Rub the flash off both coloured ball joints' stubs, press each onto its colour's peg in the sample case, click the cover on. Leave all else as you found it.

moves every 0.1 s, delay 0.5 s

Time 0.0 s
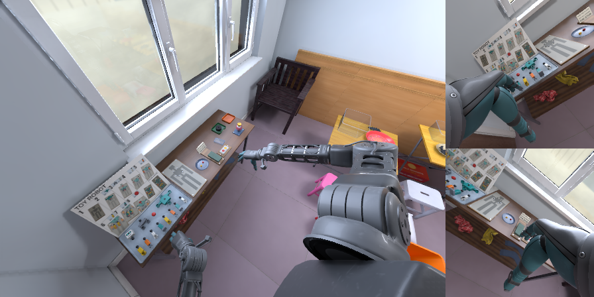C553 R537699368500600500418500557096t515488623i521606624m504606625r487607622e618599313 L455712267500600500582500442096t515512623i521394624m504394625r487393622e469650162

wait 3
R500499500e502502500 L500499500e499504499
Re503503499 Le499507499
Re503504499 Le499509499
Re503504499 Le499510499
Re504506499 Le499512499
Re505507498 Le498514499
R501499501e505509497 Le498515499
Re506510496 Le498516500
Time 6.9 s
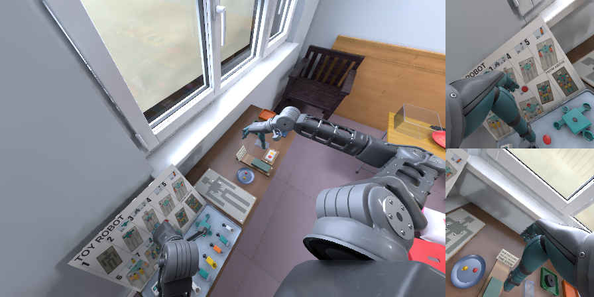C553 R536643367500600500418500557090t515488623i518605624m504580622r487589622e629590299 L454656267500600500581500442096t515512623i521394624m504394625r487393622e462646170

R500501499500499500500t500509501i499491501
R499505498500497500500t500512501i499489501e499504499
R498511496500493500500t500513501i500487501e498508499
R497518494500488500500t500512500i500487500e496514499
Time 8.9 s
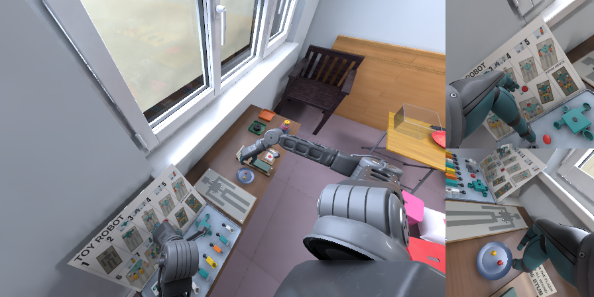C553 R531678355500600500401500486010t515528624i515563625m506543574r490540566e618608303 L454656267500600500581500442096t515512623i521394624m504394625r487393622e462646170

R498507495500497500500e498500502
R499503498e499500501
hold
hold
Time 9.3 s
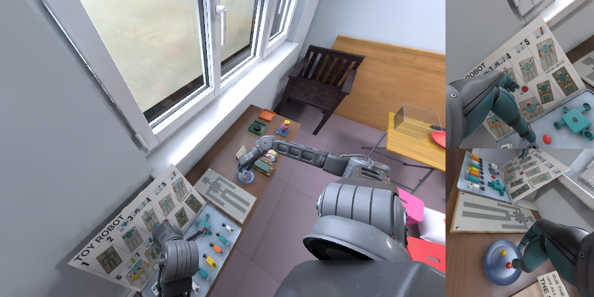C553 R529689349501600500405500468013t515527624i515566625m506543575r490540566e615611305 L454656267500600500581500442096t515512623i521394624m504394625r487393622e462646170

hold
hold
hold
hold
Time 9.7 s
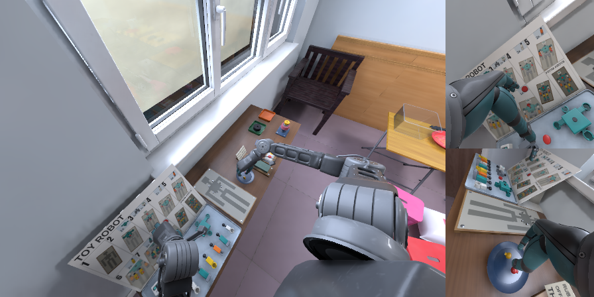C553 R528691347501600500406500465013t515527624i515566625m506543575r490540566e614612306 L454657267500600500581500442096t515512623i521394624m504394625r487393622e462646170

R501501498
R502503497500499500500
R504505495500498500500
R504506494500498500500
R503508495500498500500
R502508497
R501506499
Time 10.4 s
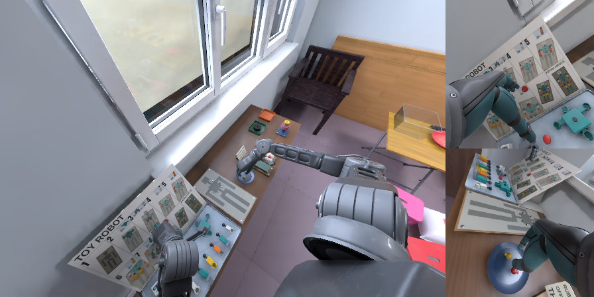C553 R529691347501600500406501465013t515527624i515566625m506543575r490540566e614612305 L454656267500600500581500442096t515512623i521394624m504394625r487393622e462646170

R500504500
hold
R500501500
hold
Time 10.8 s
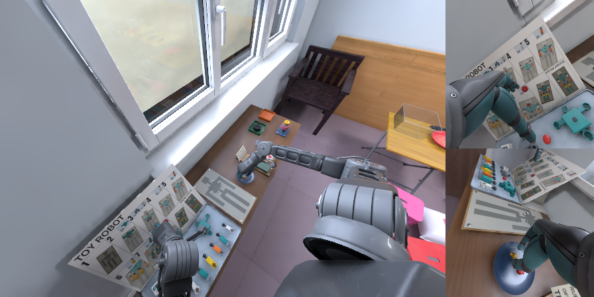C553 R530695345501600500407501463013t515527624i515566625m506543575r490540566e614613304 L454656267500600500581500442096t515512623i521394624m504394625r487393622e462646170

hold
hold
hold
hold
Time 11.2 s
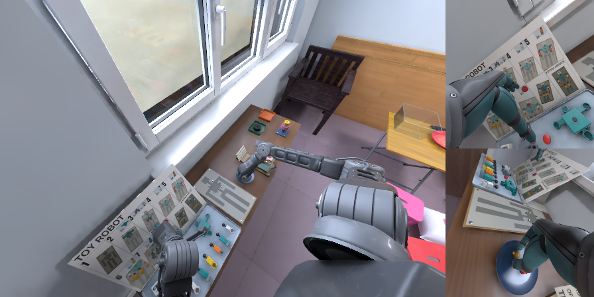C553 R530696345501600500407501463013t515527624i515566625m506543575r490540566e614613304 L454656267500600500581500442096t515512623i521394624m504394625r487393622e462646170

R500501500
R500502500
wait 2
Rt500504500i500497500
hold
Ri500497500
Rt500503500i500496500
Rt500503500
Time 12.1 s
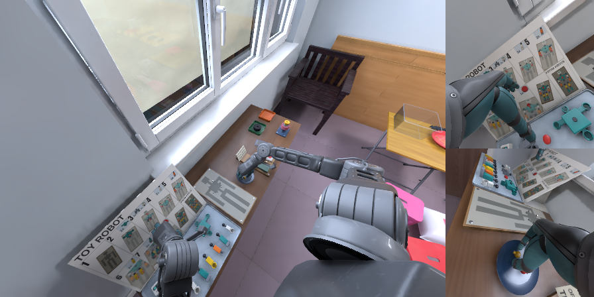C553 R530696345501600500407501463012t515527624i515565625m506543575r490540566e614613304 L454656267500600500581500442096t515512623i521394624m504394625r487393622e462646170

Ri500496500
Rt500503500i500496500
Rt500499500i500499500
Rt501503499i501497499m500500499r500501499
Rt501506498i501494498m500500497r500500497
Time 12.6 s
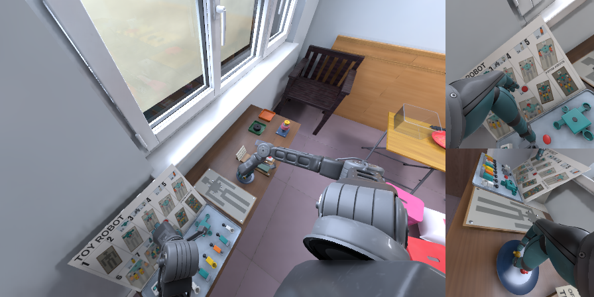C553 R530696345501600500407501463005t515532624i515561625m506543575r490540566e614613304 L454656267500600500581500442096t515512623i521394624m504394625r487393622e462646170

Rt501507498i501495498
R500498500i500494498m500500497r500500497
R500496500m500500497r500500497
R500493500t500506499m500500497r500500497
R500491500m500500497r500500497
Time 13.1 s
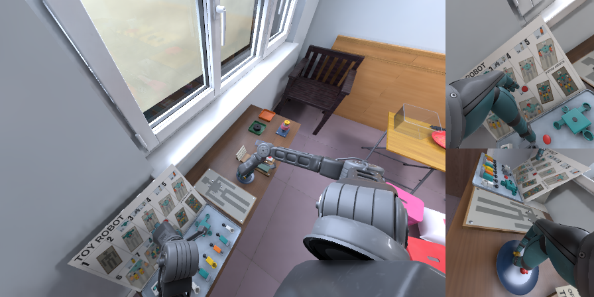C553 R530696345501600500407501463003t515533624i516559625m507544574r490540565e614613304 L454657267500600500581500442096t515512623i521394624m504394625r487393622e462646170

R499491500m500500497
R500494500
R500497500m500500497r500501499
hold
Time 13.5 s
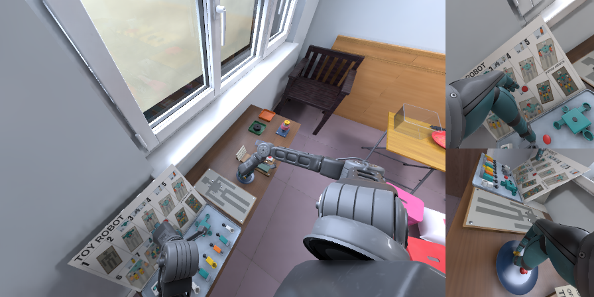C553 R530695345501600500407501463003t515533624i516559625m507544570r490540561e615613304 L454656267500600500581500442096t515512623i521394624m504394625r487393622e462646170

hold
Rm500501499r500501499
hold
R501496502500498500500
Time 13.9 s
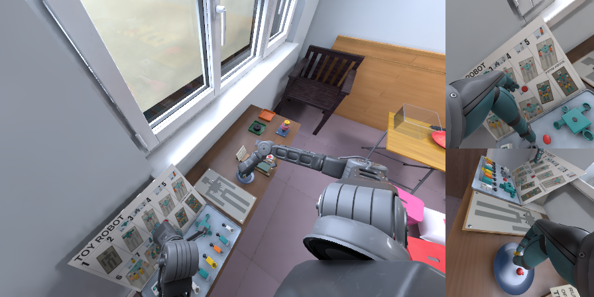C553 R530692345501600500407501463003t515533624i516559625m507544567r490540559e615611304 L454656267500600500581500442096t515512623i521394624m504394625r487393622e462646170

R502492506500496500500
R504489513500493500500
R506489520500489500500
R508493525499485500500
R509497529499483500500
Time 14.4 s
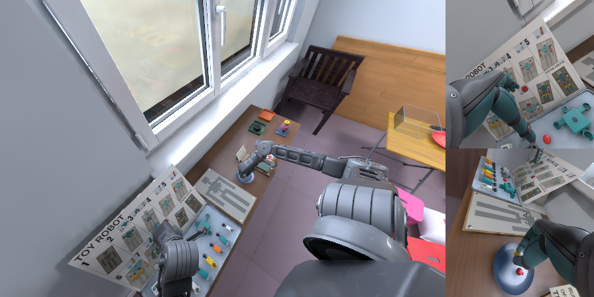C553 R530692345501600500407501462003t515533624i516559625m507545565r490542558e615611305 L454656267500600500581500442096t515512623i521394624m504394625r487393622e462646170

R509499531500483500500
R510500531500483500500
R509501529500483500500
R508503528500485500500
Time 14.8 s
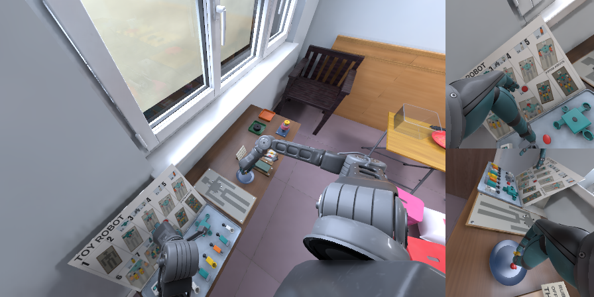C553 R533687353500600500415500448003t515533624i516559625m507545565r490542558e612609311 L454656267500600500581500442096t515512623i521394624m504394625r487393622e462646170

R507506525500488500500
R506509520500491499500
R504509513501494499500
R502506507501497500500
